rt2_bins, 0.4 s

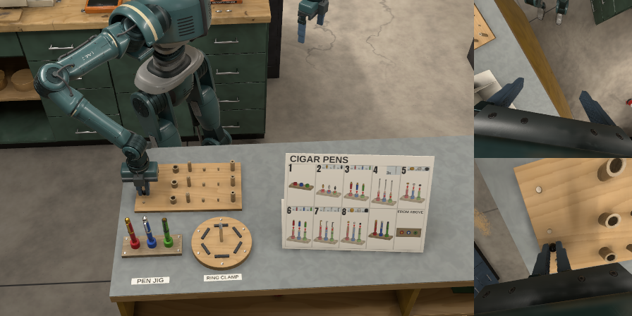R 257 -481 27, -1 0 -100, 80 60 0, 13. L 479 149 375, 0 0 -100, 0 100 0, 110. Base. Camera 1190 -1234 1441, -40 54 -74, 81 58 -1

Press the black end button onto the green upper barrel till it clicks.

0 137 122 169 128 128 128 255 128 128 128 128 128 128 0 128 128 128
